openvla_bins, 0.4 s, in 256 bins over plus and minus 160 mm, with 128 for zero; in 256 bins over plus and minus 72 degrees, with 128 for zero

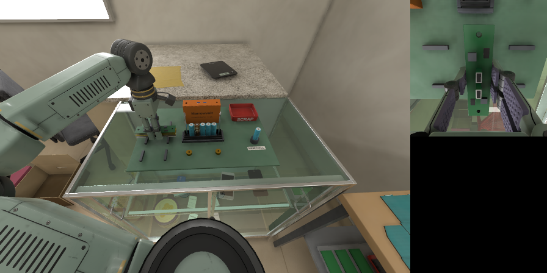R -173 -20 539, 0 69 72, 5 72 -69, 33. Base. Head -3 47. Camera 433, 0 -69 -73

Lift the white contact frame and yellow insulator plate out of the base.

128 135 136 128 128 128 60 128 128 128 128 128
